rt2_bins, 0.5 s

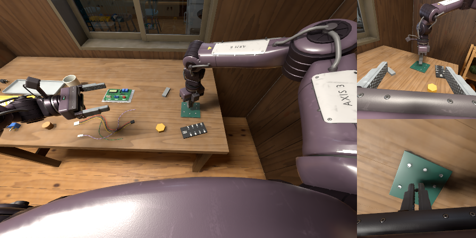R 540 -96 42, 0 1 -100, 36 -93 -1, 7. L 453 250 223, 34 -93 -11, -94 -34 -2, 110. Camera 125 -3 544, 55 -4 -84, -7 -100 0

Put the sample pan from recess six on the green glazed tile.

0 130 125 114 128 128 128 238 128 128 128 128 128 128 0
